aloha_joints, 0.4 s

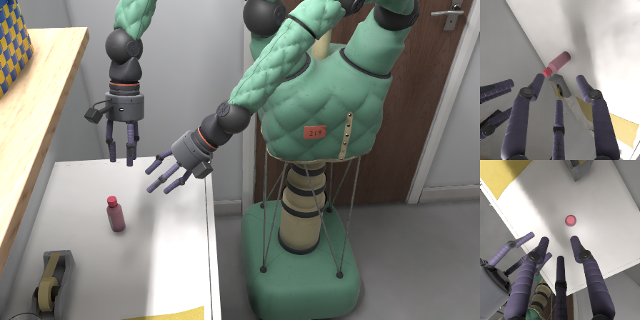R joints 49 -6 32 100 1 20 129, 385 -545 193, 37 -10 -92, -6 -99 8, 41. L joints -50 59 35 56 75 14 -16, 407 -481 130, 9 -75 -66, -8 65 -75, 59. Torso joints 262. Camera 1192 -362 845, -76 7 -64, 9 100 0
[-0.874, 1.037, 0.613, 0.973, 1.310, 0.244, -0.273, 0.58, 0.849, -0.102, 0.563, 1.749, 0.015, 0.343, 2.253, 0.40, 0.262]

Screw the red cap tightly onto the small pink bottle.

[-0.873, 1.030, 0.607, 0.986, 1.300, 0.246, -0.265, 0.58, 0.866, -0.158, 0.585, 1.802, 0.149, 0.280, 2.110, 0.40, 0.262]
